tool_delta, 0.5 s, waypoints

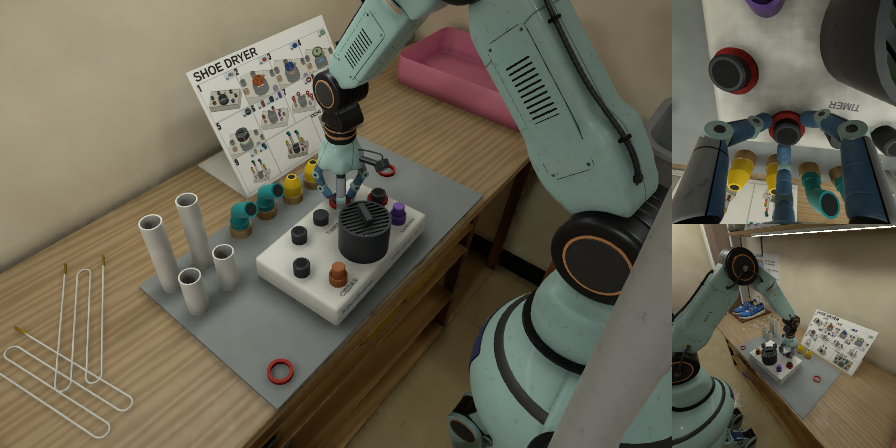R 15 673 767, 2 100 -1, -86 1 -50, 39, tips 0 -24 147, 25 15 146, -25 14 147. Base. Camera 756, 0 70 71, 100 -1 0

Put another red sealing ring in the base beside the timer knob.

R500500505500500500504t500497500i503502500m497501500 B500500500
